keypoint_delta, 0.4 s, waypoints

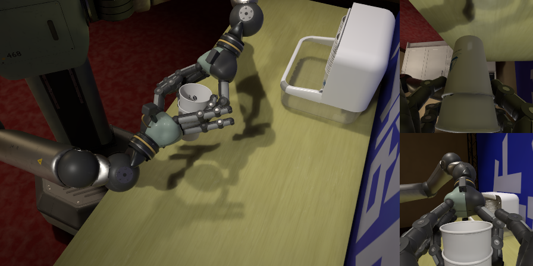R -16 522 555, 62 -24 74, 76 -1 -64, 82, tips 0 -51 145, 23 102 129, 0 48 146, -23 102 129. L -18 579 559, -52 59 -62, 76 -2 -65, 59, tips 0 42 145, 23 -97 134, 0 -34 146, -23 -94 136. Camera 781, -1 77 64, 100 1 0

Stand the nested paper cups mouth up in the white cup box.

R501463501524568489487570519t500511500i500500499m500487500r500500499 L500500500489500510512500490t500498500i500498498m500504499r500500500
